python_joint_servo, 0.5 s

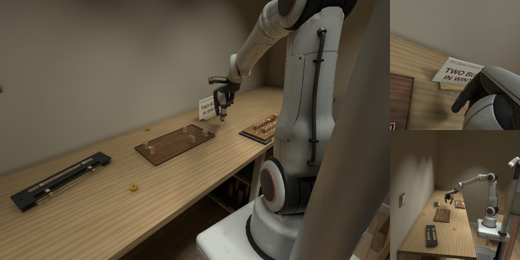R joints 28 5 115 6 27 -25, 591 -233 885, 2 0 -100, 94 -34 1, 24, tips 21 35 177, 22 99 178, 9 62 105, -14 57 94, -30 56 84. Torso joints 376. Base. Camera -101 355 1264, 75 -48 -46, -54 -84 -2
arm.servo_j([0.485, 0.086, 2.007, 0.110, 0.465, -0.432])
arm.gripper.move(0.024)
arm.move_thumb(0.021, 0.035, 0.177)
arm.move_index(0.022, 0.099, 0.178)
arm.move_middle(0.009, 0.062, 0.105)
arm.move_ring(-0.014, 0.057, 0.094)
arm.move_little(-0.030, 0.056, 0.084)
torso.move(0.376)
base.move(0.000, 0.000, 0.000)

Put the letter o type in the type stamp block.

arm.servo_j([0.221, 0.117, 1.973, -0.555, 0.534, 0.501])
arm.move_index(0.021, 0.098, 0.178)
arm.move_middle(0.009, 0.061, 0.105)
arm.move_ring(-0.014, 0.058, 0.093)
